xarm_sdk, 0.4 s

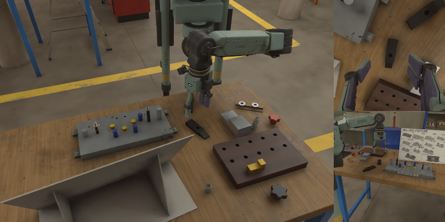R 616 -59 107, 0 -1 -100, -66 75 -1, 78. Base. Camera 1359 -197 731, -76 3 -65, 6 100 -2
arm.set_servo_cartesian([615.6, -59.2, 107.4, -179.5, -0.1, -138.3])
arm.set_gripper_position(554)
base.move(0.0, 0.0, 0.0)

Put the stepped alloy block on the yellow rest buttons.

arm.set_servo_cartesian([607.8, 43.4, 83.3, -179.8, -0.1, -154.2])
base.move(0.0, 0.2, 0.0)
